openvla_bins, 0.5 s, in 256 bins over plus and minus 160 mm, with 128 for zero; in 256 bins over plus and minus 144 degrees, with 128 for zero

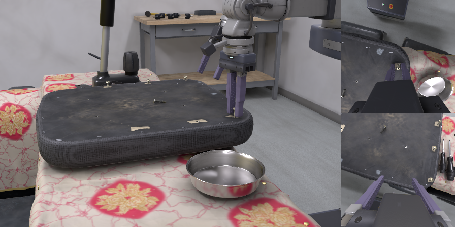R 117 -126 1180, -41 91 8, -47 -28 84, 80. L 153 -9 920, 1 95 32, 55 26 -80, 17. Camera 378, -1 -95 -32

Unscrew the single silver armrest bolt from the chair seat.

128 128 128 128 128 128 255 128 128 128 128 97 118 29
